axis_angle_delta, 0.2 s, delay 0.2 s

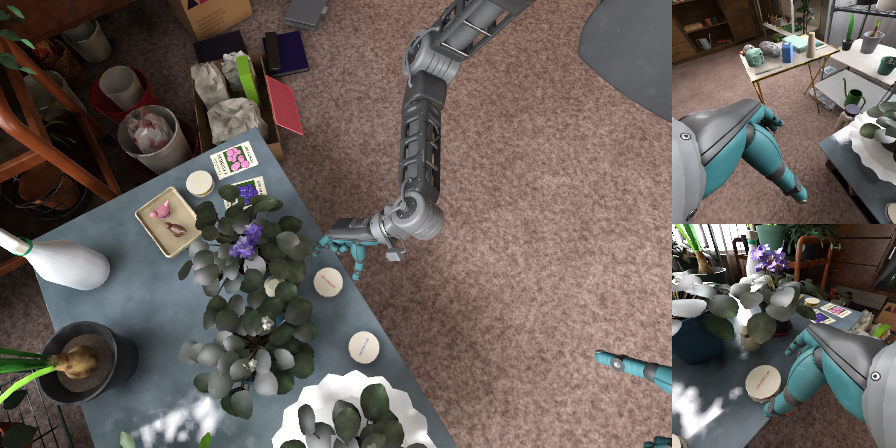R 518 -268 54, 52 10 -85, 18 -98 0, 58, tips 15 -2 125, 15 97 126, 6 44 74, -10 40 66. L 467 169 329, 27 -30 -91, -47 -87 15, 96, tips 15 12 123, 21 -106 124, 4 -106 125, -13 -107 122. Base. Camera 660 -130 857, -25 -23 -94, -65 76 -2

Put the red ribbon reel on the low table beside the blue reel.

right position: 0.2 0.1 -0.4; rotation: -0.66 0.73 0.18 0.2; gripper: 5.7; thumb: 0.0 0.2 0.0; index: 0.0 -0.2 0.0; middle: 0.0 0.0 0.0; ring: 0.0 0.0 0.0
left position: 0.0 0.0 0.0
